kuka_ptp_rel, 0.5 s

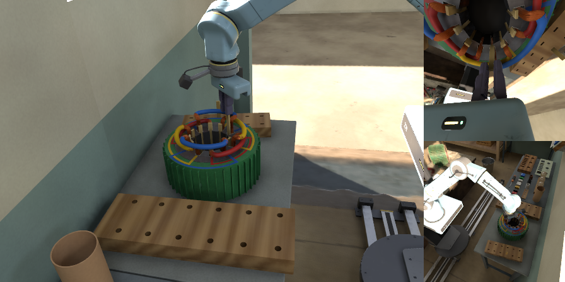R joints -29 47 -27 79 4 69 114, 646 144 174, 1 0 -100, 71 -71 1, 10. Torso joints 536. Base. Camera 471 864 561, 24 -80 -55, -97 -24 -8

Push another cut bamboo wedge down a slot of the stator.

PTP_REL {A1 0.37, A2 3.20, A3 0.98, A4 1.47, A5 3.39, A6 -5.42, A7 0.62}
GRIP(0.0)
